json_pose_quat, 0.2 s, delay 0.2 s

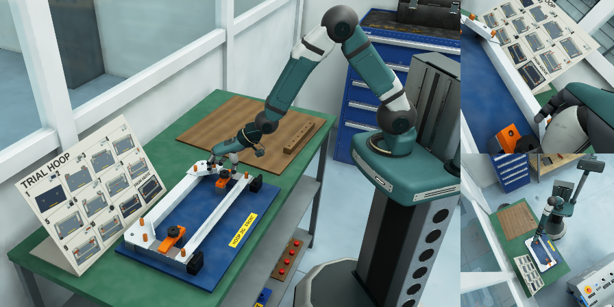R 559 -185 906, 15 -6 -99, 92 -37 16, 36, tips 18 10 125, 15 77 125, 6 44 74. Base. Camera 896 926 1746, -27 -79 -55, -95 31 1
{"arm": {"position": [0.559, -0.185, 0.906], "rotation": [0.066, 0.825, 0.559, 0.043], "gripper": 0.036, "thumb": [0.018, 0.010, 0.125], "index": [0.015, 0.077, 0.125], "middle": [0.006, 0.044, 0.074]}, "base": [0.000, 0.000, 0.000]}

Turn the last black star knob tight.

{"arm": {"position": [0.582, -0.183, 0.906], "rotation": [0.065, 0.822, 0.564, 0.043], "gripper": 0.020, "thumb": [0.015, 0.019, 0.124], "index": [0.015, 0.078, 0.125]}}
